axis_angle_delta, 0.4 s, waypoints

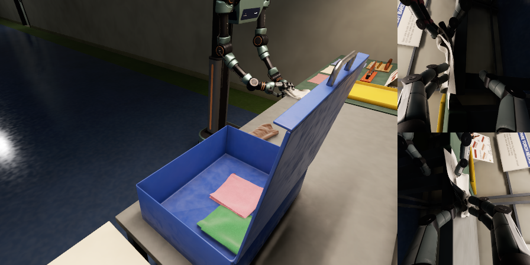R 501 -65 845, 78 60 -17, 21 1 98, 12, tips 0 -13 146, 12 16 147, -12 16 147. L 497 27 798, 77 -61 -16, -21 -1 -98, 56, tips 0 37 145, 12 -36 146, -12 -36 146. Base. Camera 1050 -1586 1458, -56 63 -54, 75 66 0

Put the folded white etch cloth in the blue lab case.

right position: -0.2 -0.1 -0.6; gripper: 0.0; thumb: 0.0 0.9 0.0; index: 0.0 -0.8 0.0; middle: 0.0 -0.8 0.0
left position: 0.0 0.0 0.0; rotation: -0.41 0.90 0.15 0.1; gripper: 5.5; thumb: 0.0 0.1 0.0; index: 0.0 0.0 0.0; middle: 0.0 0.2 0.0
